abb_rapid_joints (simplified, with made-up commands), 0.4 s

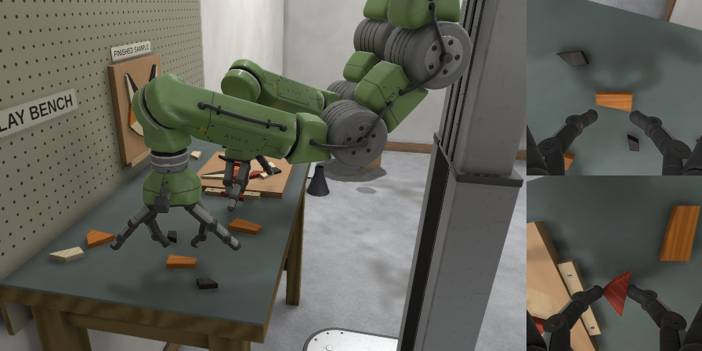R joints -44 2 18 90 124 143 89, 367 83 44, 0 0 -100, 18 98 0, 126, tips 18 -105 127, 18 104 128, -18 21 148, -18 -21 147. L joints 23 -18 48 78 128 138 -63, 419 340 54, 0 0 -100, 98 21 0, 126, tips 18 102 130, 18 -104 128, -18 -26 147, -18 26 146. Torso joints 799. Base. Camera 142 895 449, 20 -90 -39, -98 -22 0
T_ROB_R: MoveAbsJ [-44.4,2.3,18.1,90.2,123.8,142.9,88.8], v10, fine, tool0;
T_ROB_R: g_MoveTo 126.1;
T_ROB_R: Set_thumb [18.4,-105.0,126.9];
T_ROB_R: Set_index [18.4,104.0,127.8];
T_ROB_R: Set_middle [-18.4,20.8,147.5];
T_ROB_R: Set_ring [-18.4,-21.0,147.4];
T_ROB_L: MoveAbsJ [22.6,-17.9,48.1,77.8,127.7,137.7,-62.7], v10, fine, tool0;
T_ROB_L: g_MoveTo 126.1;
T_ROB_L: Set_thumb [18.4,101.6,129.8];
T_ROB_L: Set_index [18.4,-103.6,128.3];
T_ROB_L: Set_middle [-18.4,-26.3,146.7];
T_ROB_L: Set_ring [-18.4,26.1,146.4];
Set_torso [798.7];
Set_base [0.0,0.0,0.0];

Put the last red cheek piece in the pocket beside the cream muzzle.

T_ROB_R: MoveAbsJ [-36.2,-10.1,33.7,89.8,118.5,149.5,32.8], v200, fine, tool0;
T_ROB_R: Set_thumb [18.4,-104.9,127.0];
T_ROB_R: Set_index [18.4,103.5,127.4];
T_ROB_R: Set_middle [-18.4,13.8,145.5];
T_ROB_R: Set_ring [-18.4,-14.2,145.4];
T_ROB_L: Set_thumb [18.4,101.5,129.9];
T_ROB_L: Set_index [18.4,-103.5,128.3];
T_ROB_L: Set_middle [-18.4,-27.0,147.1];
T_ROB_L: Set_ring [-18.4,26.2,146.4];
Set_base [0.0,0.1,0.0];
